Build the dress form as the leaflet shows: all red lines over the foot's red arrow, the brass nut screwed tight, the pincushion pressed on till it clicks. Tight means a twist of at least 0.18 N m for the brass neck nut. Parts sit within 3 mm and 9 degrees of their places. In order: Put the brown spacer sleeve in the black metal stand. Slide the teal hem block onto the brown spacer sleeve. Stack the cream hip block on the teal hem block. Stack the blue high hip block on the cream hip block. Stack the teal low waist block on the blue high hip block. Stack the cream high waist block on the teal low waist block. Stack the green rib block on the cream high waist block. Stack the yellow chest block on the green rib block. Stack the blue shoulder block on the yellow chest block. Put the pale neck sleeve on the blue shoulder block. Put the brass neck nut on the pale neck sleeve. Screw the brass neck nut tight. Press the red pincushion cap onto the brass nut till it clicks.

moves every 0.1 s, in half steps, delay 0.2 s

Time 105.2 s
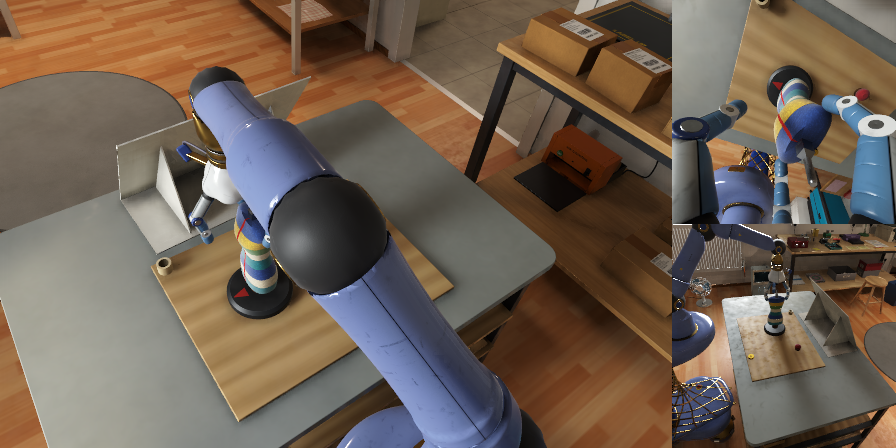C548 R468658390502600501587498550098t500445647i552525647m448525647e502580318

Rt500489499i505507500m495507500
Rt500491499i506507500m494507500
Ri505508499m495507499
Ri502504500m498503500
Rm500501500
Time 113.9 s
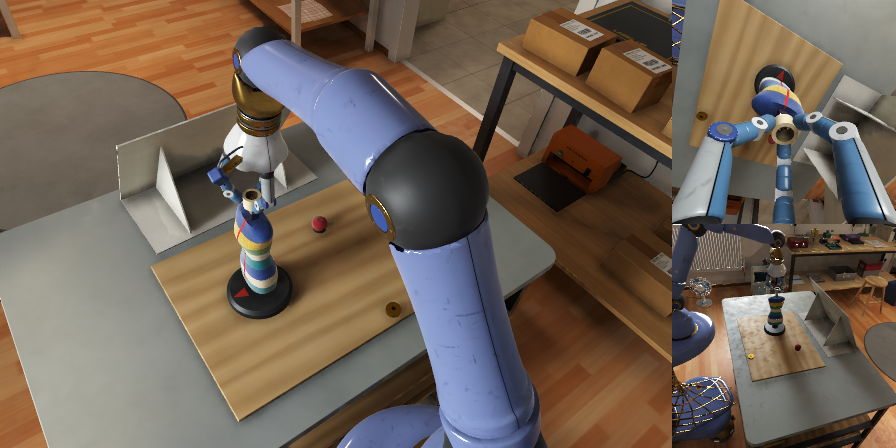C548 R473646393487599502449491585024t500480646i518510646m482510646e521570323

R498520498
R498516498
R498510500
R498504500i492494496m510494495
hold
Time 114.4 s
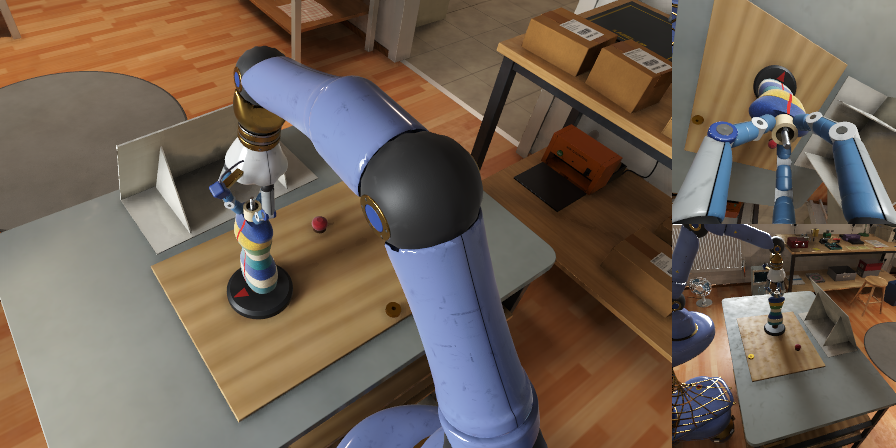C548 R473651393487599502449491585024t500481646i518510646m482510646e520571323

hold
Rt500504498i496497498m505497498
R498496498t500501500i499500500m501500500
Rt500499500i501501500m499501500
R500498500t500498500i502501500m499501500
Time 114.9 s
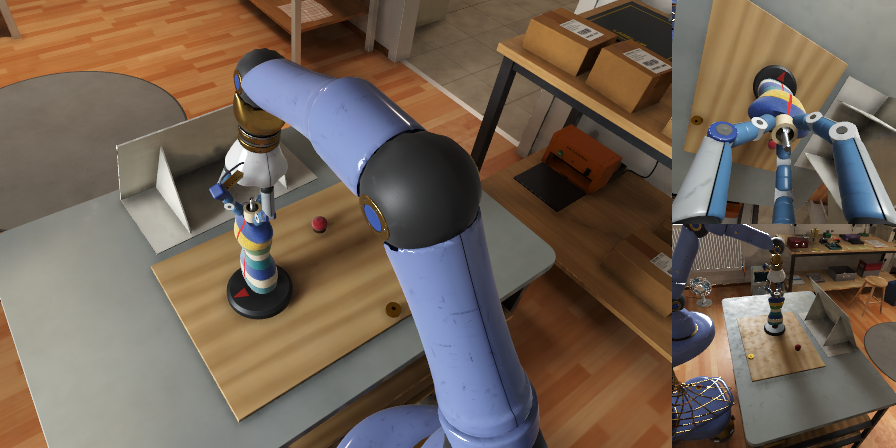C548 R473652393487599502449491585025t500480646i518510646m482510646e520571323

Rt500498500i502501500m499501500
Rt500497500i503501500m499501500
Rt500497500m498502499
Ri502501500
R500498498t500498500m499501500
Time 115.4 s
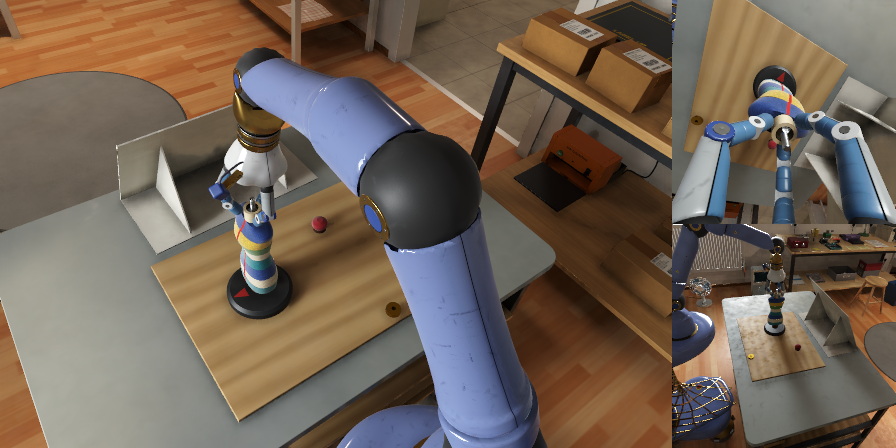C548 R473651393487599502449491585031t500477646i520512646m479512647e520571323

R505486495500496500500t500497500i502502500m498501500
R512474487502490498500
R532476468503472496500i502501500m499501500
R555492451503454494500
R575518451503444494500
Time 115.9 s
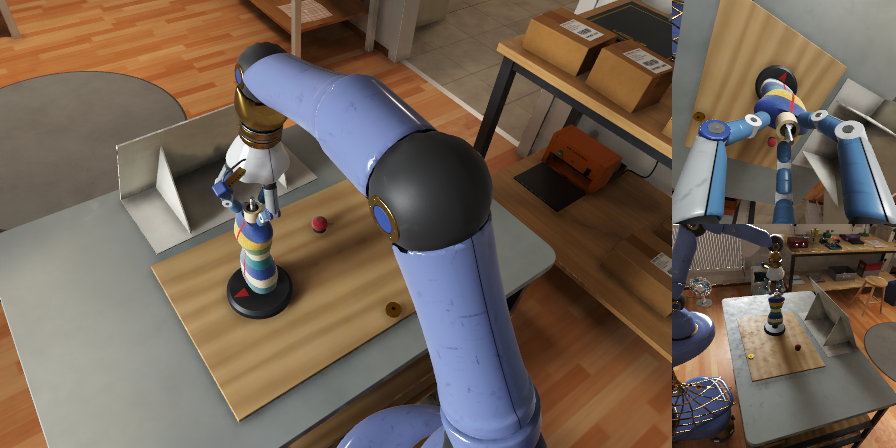C548 R475648391488599503444491582037t500473646i523513646m477513646e522570322

R586542461503442492500
R592562476503448492500
R592574490503454492500
R590580504501460494500
R588584510501462494500
